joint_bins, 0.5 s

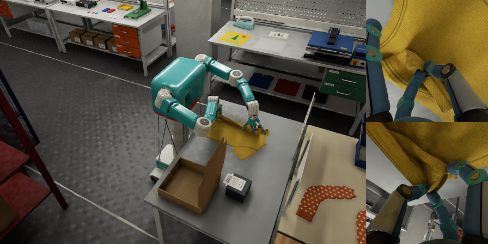R joints 78 28 -77 120 -112 63 109, 298 56 861, 0 46 -89, -100 0 0, 0, tips 0 -4 123, 44 0 125, 0 9 123, -75 0 122. L joints 91 10 -81 45 -96 76 -35, 594 5 852, 18 1 -98, 1 -100 0, 0, tips 0 3 124, 77 0 122, 0 -10 124, -75 0 122. Torso joints 393. Base. Camera 843 -1386 2131, -38 65 -66, 87 49 -3

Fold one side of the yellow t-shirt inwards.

124 129 131 129 124 122 128 0 128 128 128 127 128 127 128 128 128 128 128 128 128 134 129 134 130 131 128 0 128 128 128 128 128 128 128 128 128 128 128 128 128 128 128 128
